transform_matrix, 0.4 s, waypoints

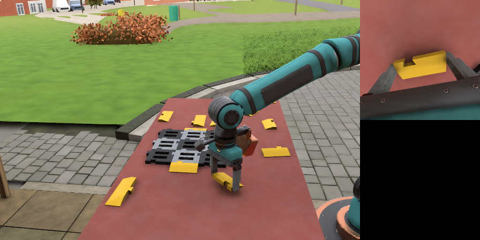R 609 361 839, 0 0 -100, 74 -67 0, 99. Base. Camera 468 1278 1407, 27 -89 -37, -96 -28 -4
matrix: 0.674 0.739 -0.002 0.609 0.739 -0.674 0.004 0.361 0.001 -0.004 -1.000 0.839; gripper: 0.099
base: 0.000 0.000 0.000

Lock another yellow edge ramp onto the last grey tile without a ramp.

matrix: 0.264 0.965 -0.004 0.677 0.965 -0.264 0.001 0.308 0.000 -0.004 -1.000 0.869; gripper: 0.088
